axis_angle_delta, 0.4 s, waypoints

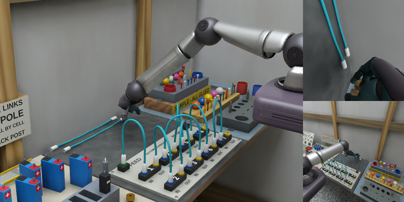R 744 -104 63, -3 -73 -69, 100 0 -4, 12, tips 15 28 124, 15 66 125, 6 44 74, -10 40 66, -21 39 59. Base. Camera -196 1218 714, 51 -79 -35, -83 -55 3

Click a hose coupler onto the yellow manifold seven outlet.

position: 0.3 0.4 -1.5; rotation: -0.79 -0.45 0.42 3.8; gripper: 1.2; thumb: 0.0 0.0 0.0; index: 0.0 0.0 0.0; middle: 0.0 0.0 -0.1; ring: 0.0 0.0 0.0; little: 0.0 0.0 0.0
base: 0.0 0.0 0.0
